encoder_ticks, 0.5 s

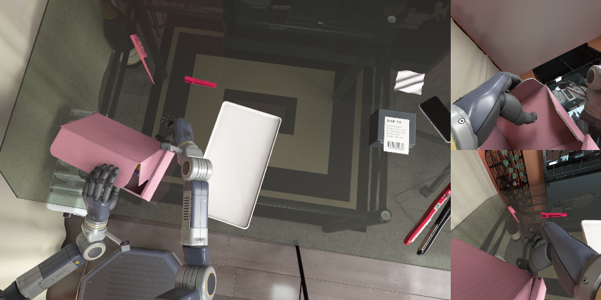R joints 33 31 -41 70 56 -45 20, 633 -126 814, 16 75 -64, 98 -21 0, 36, tips 15 20 125, 21 72 125, 4 71 126, -12 72 121, -27 74 110. L joints -53 -4 6 85 -151 -54 143, 449 -58 953, 95 -31 1, 1 0 -100, 59, tips 15 -11 125, 21 -85 126, 4 -85 125, -12 -88 121, -27 -86 109. Torso joints 543. Base. Camera 282 -375 1919, 26 3 -96, 10 -99 -1
2427,2395,1585,2847,2682,1541,2272,36,15,20,125,21,72,125,4,71,126,-12,72,121,-27,74,110,1440,2004,2115,3014,330,1431,3674,59,15,-11,125,21,-85,126,4,-85,125,-12,-88,121,-27,-86,109,543,0,0,2048

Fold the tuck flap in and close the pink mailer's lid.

2427,2394,1585,2848,2679,1543,2274,35,16,22,125,21,72,125,4,71,126,-12,72,122,-27,74,110,1507,1918,1986,3325,854,1659,3134,56,15,-10,124,21,-81,125,4,-82,125,-13,-83,121,-27,-85,109,543,0,0,2048
